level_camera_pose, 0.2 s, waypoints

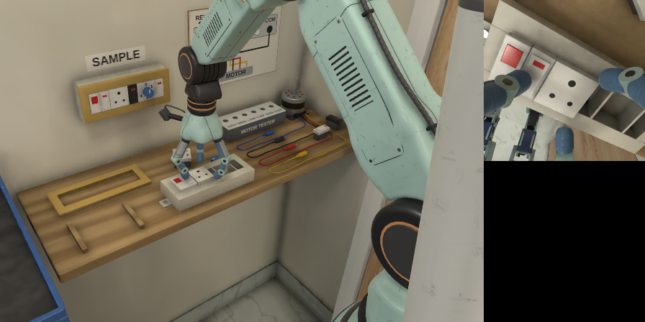R -67 557 796, -2 100 1, 80 1 60, 64, tips 0 -39 146, 36 20 147, -35 20 147. Base. Camera 1470, 3 56 83, 100 -5 0
R483639449498600501580501560064t500500500i500500500m500500500 B500500500

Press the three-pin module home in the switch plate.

R483638449498600501580501560049t500511501i490494500m511494500
